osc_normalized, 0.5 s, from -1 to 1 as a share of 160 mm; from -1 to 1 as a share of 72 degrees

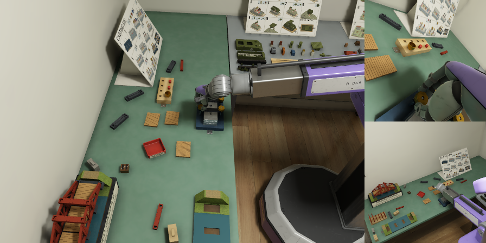R 724 -83 77, 0 0 -100, 44 -90 0, 17, tips 15 30 122, 24 62 122, 6 61 122, -8 30 75, -17 31 66. Base. Camera 758 807 975, 3 -66 -75, -100 -7 2

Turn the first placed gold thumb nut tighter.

[0.007, 0.001, -0.008, 0.003, -0.001, -0.275, 1.00, 0.008, 0.069, -0.051, -0.009, -0.046, -0.017, -0.008, -0.044, -0.024, 0.002, -0.009, -0.033, -0.003, -0.002, -0.035, 0.000, 0.000, 0.000]
